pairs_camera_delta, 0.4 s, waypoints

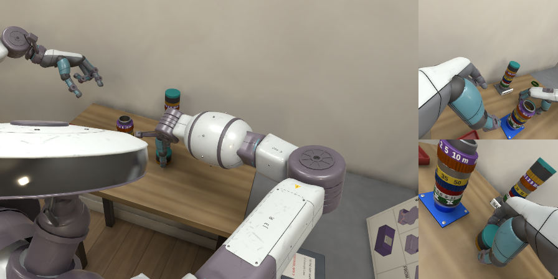R -170 60 1151, -12 78 61, -11 -62 78, 51, tips 21 21 153, 30 93 155, 5 93 155. L -425 -185 1099, 53 83 19, -51 49 -71, 50, tips 21 -10 154, 21 -106 155, 8 -54 93. Camera 792, 12 -78 -61

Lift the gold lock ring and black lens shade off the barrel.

R: position x=+3 y=-19 z=-15 rotation rx=-0.2 ry=-0.4 rz=-0.4 grip=+5 thumb thumb_x=+0 thumb_y=-4 thumb_z=+0 index index_x=-1 index_y=+4 index_z=+0 middle middle_x=+0 middle_y=+4 middle_z=+0 | L: position x=+0 y=-1 z=+0 grip=+1 thumb thumb_x=+0 thumb_y=+0 thumb_z=+0 index index_x=+0 index_y=+0 index_z=+0 middle middle_x=+0 middle_y=+1 middle_z=+0
